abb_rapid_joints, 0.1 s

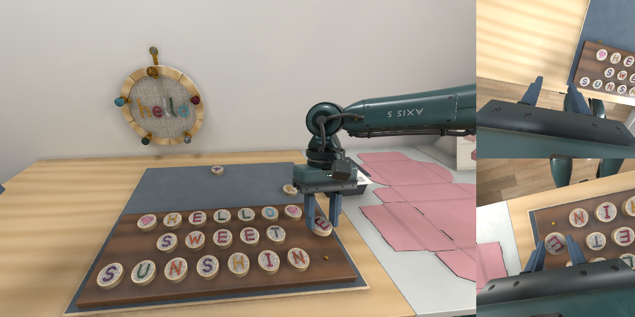R joints 123 40 -125 105 -52 87 49, 376 -200 90, -35 -2 -94, -4 100 -1, 40. L joints 134 77 -99 115 -71 110 -140, 352 360 230, 14 0 -99, 0 -100 0, 50. Torso joints 263. Base. Camera 119 -6 413, 85 -6 -53, -7 -100 0
T_ROB_R: MoveAbsJ [123.3,40.4,-125.0,105.0,-52.5,86.9,48.6], vmax, fine, tool0;
T_ROB_R: g_MoveTo 40.3;
T_ROB_L: MoveAbsJ [133.7,77.2,-98.8,114.7,-71.1,110.1,-139.6], vmax, fine, tool0;
T_ROB_L: g_MoveTo 49.5;
Set_torso [263.4];
Set_base [0.0,0.0,0.0];

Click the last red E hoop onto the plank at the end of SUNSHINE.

T_ROB_R: MoveAbsJ [125.7,46.7,-125.6,112.2,-51.3,83.1,65.9], vmax, fine, tool0;
T_ROB_R: g_MoveTo 29.6;
T_ROB_L: MoveAbsJ [133.7,77.1,-98.8,114.6,-71.0,110.2,-139.6], vmax, fine, tool0;
Set_torso [262.5];
Set_base [-0.2,0.0,0.0];
